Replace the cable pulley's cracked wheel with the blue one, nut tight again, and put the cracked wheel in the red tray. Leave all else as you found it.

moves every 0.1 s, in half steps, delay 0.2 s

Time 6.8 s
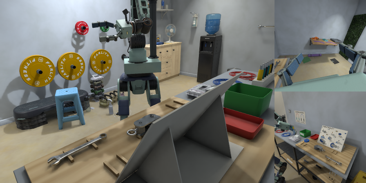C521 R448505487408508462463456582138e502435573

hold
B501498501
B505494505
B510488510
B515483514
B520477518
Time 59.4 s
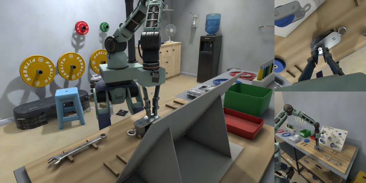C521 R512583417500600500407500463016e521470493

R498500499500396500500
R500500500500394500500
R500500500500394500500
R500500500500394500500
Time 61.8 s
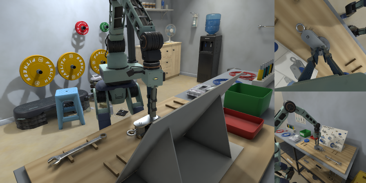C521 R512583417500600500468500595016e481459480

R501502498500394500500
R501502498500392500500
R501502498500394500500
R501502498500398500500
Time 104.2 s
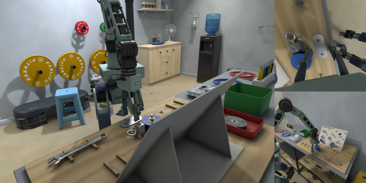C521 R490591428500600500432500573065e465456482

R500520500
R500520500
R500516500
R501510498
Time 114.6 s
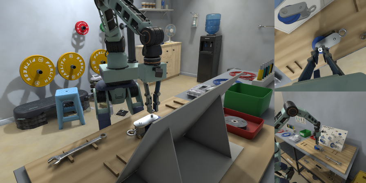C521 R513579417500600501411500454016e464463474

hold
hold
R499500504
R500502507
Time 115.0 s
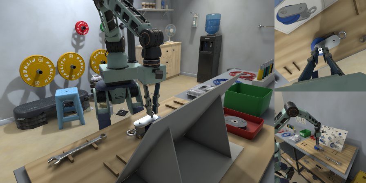C521 R513580416500600500412500452016e464464473

R501504506
R502508501
R500512500
R500512500
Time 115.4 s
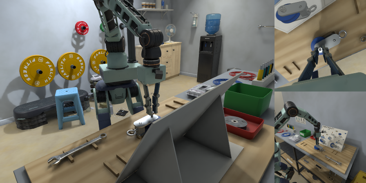C521 R513580417500600500412500452016e464464474

hold
R500502500
hold
hold
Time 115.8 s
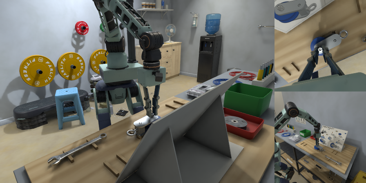C521 R513583417500600500412500452016e464465473

R500502500500546500500
R500502500500590500500
R500502500500604500500
R500502500500608500500
R500502500500606500500
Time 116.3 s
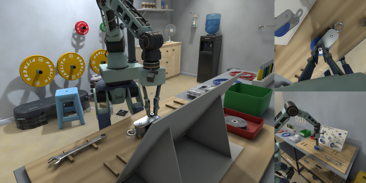C521 R513583417500600500400500495016e467463474

R500502500500606500500
R500502500500606500500
R501502498500608500500
R501502498500608500500
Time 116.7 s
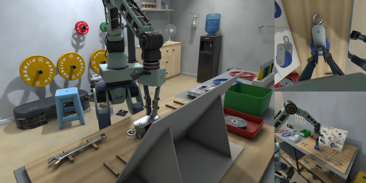C521 R512583417500600500428500569016e474461477

R501502498500606500500
R501502498500608500500
R501502498500606500500
R501502498500606500500
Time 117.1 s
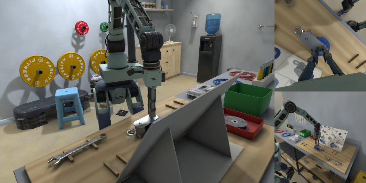C521 R512583417500600500502500600016e481460479

R501502498500606500500
R501500498500606500500
R501500498500606500500
R501500498500608500500
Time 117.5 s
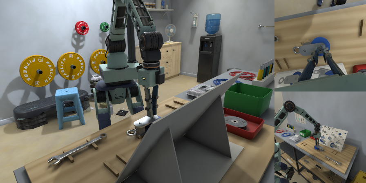C521 R512583417500600500574500567016e487459482

R501500498500608500500e539504514
R501500498500608500500
R500500497499606502500
R500500497499608502500
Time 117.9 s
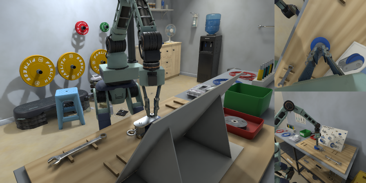C521 R512583417501600501600500491016e494460485

R498500499500608500500
R498500499500606500500
R498500499499606502500
R498500499499606502500
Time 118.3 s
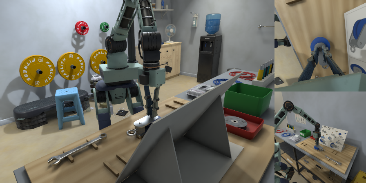C521 R512583417501600500561500421016e501461487

R498500499500608500500
R498500499500606500500
R498500499500606503500
R498500499500608503500
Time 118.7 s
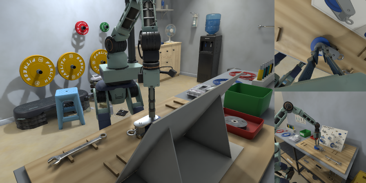C521 R512583417501600500484500401016e508463489

R498500499500602500500
R498500499500574500500
R498500499500544503511
R498500499499522502500
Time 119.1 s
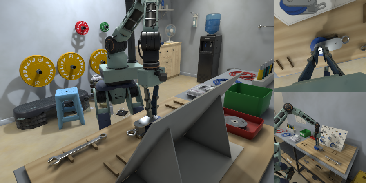C521 R512583417501600500420501440016e515467492

hold
hold
hold
hold
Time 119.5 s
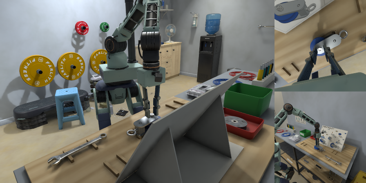C521 R512583416500600499412500452027e517468492

R502500501502454501500
R502500501502408501500
R500500500500394500500
R499500502501392498500
R500500500501394498500
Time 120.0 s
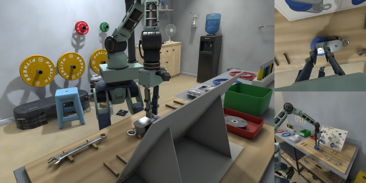C521 R512583417499600500441500419027e514466491

R500500500500394500500
R500500500500394500500
R500500500500394500500
R500498500500392500500
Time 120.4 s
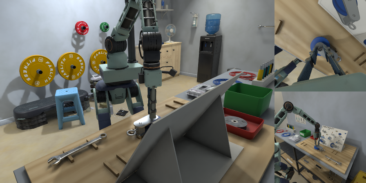C521 R512583417500600500519500402027e507463489

R500500500500394500500
R500500500501394498500e473494490
R500500500501392498500
R500500500500392500500
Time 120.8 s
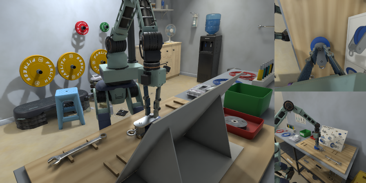C521 R512583417500600500585500447027e500461487

R500500500500392500500
R500500500500394500500
R500500500500394500500
R502500501500394500500
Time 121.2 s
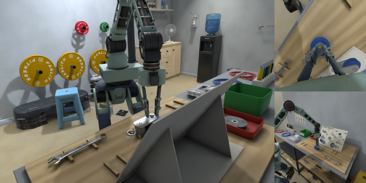C521 R512583417500600500596500527027e493459484

R500498500500392500500
R500500500500394500500
R500500500500394500500
R500500500500394500500
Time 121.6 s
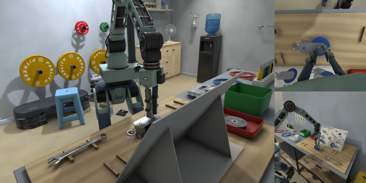C521 R513583417500600500546500589027e487459482

R500500500500392500500
R500500500500394500500
R500500500500394500500
R500500500500392500500
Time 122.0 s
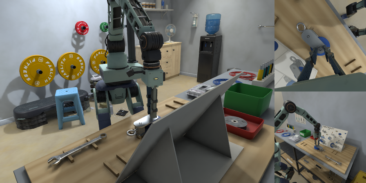C521 R513583417500600500467500594027e480460479

R500500500500394500500
R500500500500396500500
R500502500500394500500
R500502500500392500500
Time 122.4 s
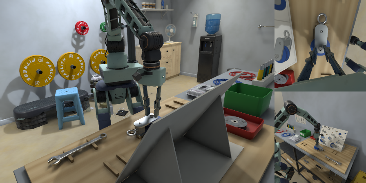C521 R513583417500600500408500540027e473461476

R500500500500398500500
R500500500500426500500
R500500500500456500500
R500500500500480500500
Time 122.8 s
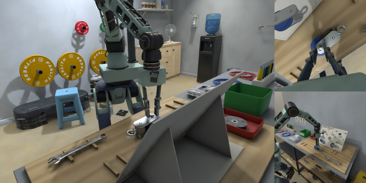C521 R513583417500600500406500465027e466464473

hold
hold
R502500501500500500473
hold
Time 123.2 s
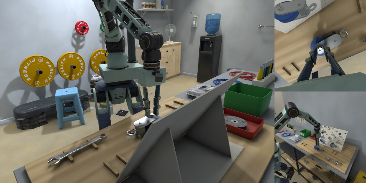C521 R513583417500600500412500452027e464465473

hold
hold
hold
hold
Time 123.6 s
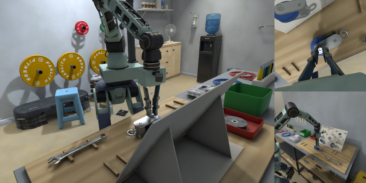C521 R513583417500600500412500452017e464465473

R500500500500508500500
R500500500500546500500
R500500500500586500500
R502500501500604500500
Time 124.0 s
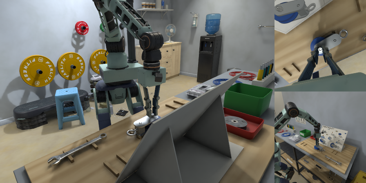C521 R513583417500600500409500458016e464465473

R502500501500606500500
R502500501500606500500
R502500501500606500500
R502500501500606500500
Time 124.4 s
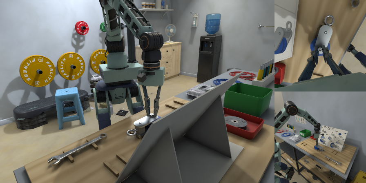C521 R513583417500600500406500535016e470462475

R502500501500606500500
R503500500500608500500
R503500500500606500500
R503500500500606500500
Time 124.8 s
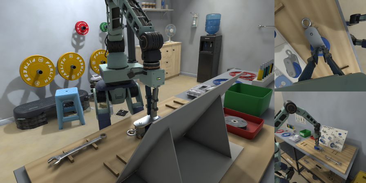C521 R512583417500600500462500592016e477460478

R503500500500606500500e538496515
R503500500500606500500
R503500500500606500500
R501500498500606500500
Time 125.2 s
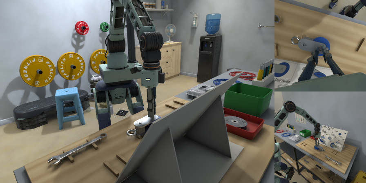C521 R512583417500600500542500591016e484459481

R501500498500606500500
R501500498500606500500
R501500498499608502500
R501502498499606502500
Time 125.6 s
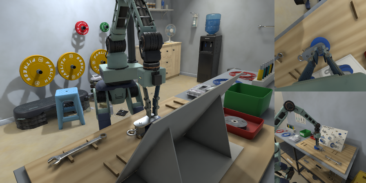C521 R512583417500600501595500531016e491459483

R501502498500606500500
R501502498500606500500
R501502498500606500500
R501502498499608502500
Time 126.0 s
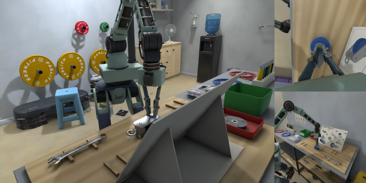C521 R513583417500600501588500452016e498460486

R501502498499606502500
R501502498500606500500
R501502498500608500500
R500502500500606500500
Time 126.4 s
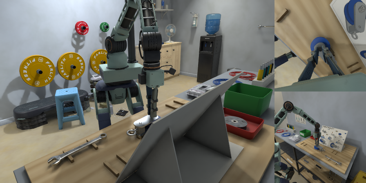C521 R513583417500600500525500403016e505462488

R500502500500608500500
R500502500500606500500
R500502500502602501500
R500502500502574501500
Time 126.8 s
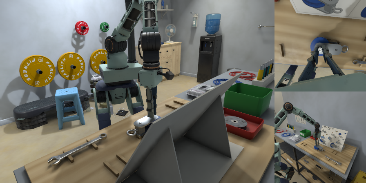C521 R513583417501600500446500416016e512465490

R500502500499544502511e523512506
R500502500499520502500
R500502500500506500500
hold
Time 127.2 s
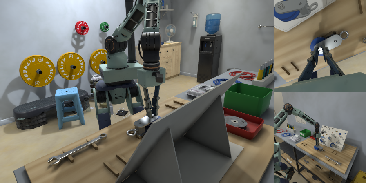C521 R513583417500600500413500451020e517468492

hold
hold
R500500500500454500500
R500500500500408500500
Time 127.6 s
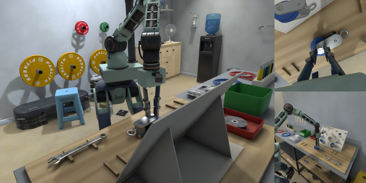C521 R513583417500600500412500452027e518468492

R500498500500394500500
R500500500500392500500
R500500500500394500500
R500500500500394500500
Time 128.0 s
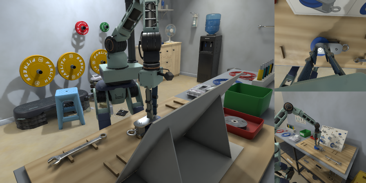C521 R513583417500600500459500409027e513465491

R500498500500392500500
R500498500500392500500
R500500500500394500500
R500500500500394500500
